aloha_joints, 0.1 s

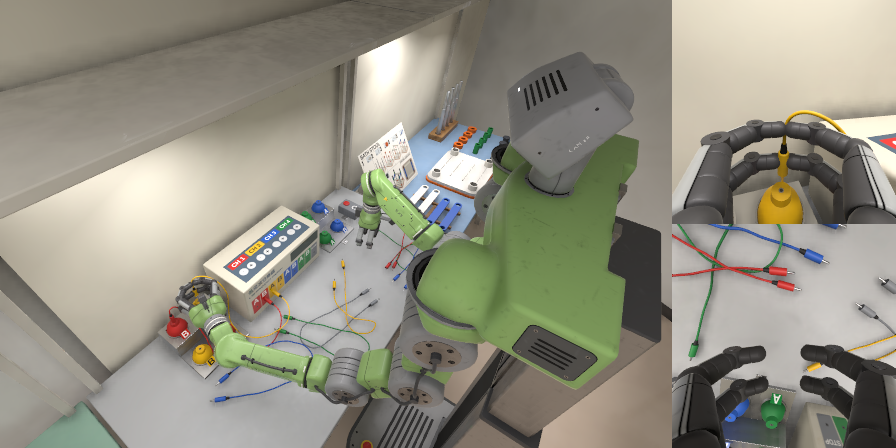R joints 8 -27 74 67 118 150 6, 442 -249 101, 0 0 -100, -26 97 0, 33, tips 18 -25 131, 18 24 131, -18 24 130, -18 -25 131. L joints 19 0 34 52 106 -41 4, 727 268 158, 96 -28 -1, -28 -96 1, 0, tips 18 8 130, 18 -5 130, -18 -11 129, -18 10 129. Torso joints 719. Base. Camera 59 535 977, 41 -61 -68, -82 -58 3
[0.334, 0.005, 0.595, 0.900, 1.850, -0.717, 0.077, 0.00, 0.018, 0.008, 0.130, 0.018, -0.005, 0.130, -0.018, -0.011, 0.129, -0.018, 0.010, 0.129, 0.140, -0.472, 1.286, 1.162, 2.066, 2.609, 0.097, 0.26, 0.018, -0.025, 0.131, 0.018, 0.024, 0.131, -0.018, 0.024, 0.130, -0.018, -0.025, 0.131, 0.719, 0.000, 0.000, 0.000]

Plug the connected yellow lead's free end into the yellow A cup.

[0.335, 0.018, 0.571, 0.894, 1.873, -0.720, 0.052, 0.00, 0.018, -0.011, 0.116, 0.018, 0.023, 0.106, -0.018, 0.016, 0.108, -0.018, -0.016, 0.108, 0.139, -0.472, 1.285, 1.162, 2.066, 2.609, 0.098, 0.27, 0.018, -0.025, 0.131, 0.018, 0.024, 0.131, -0.018, 0.025, 0.130, -0.018, -0.025, 0.131, 0.719, 0.000, 0.000, 0.000]
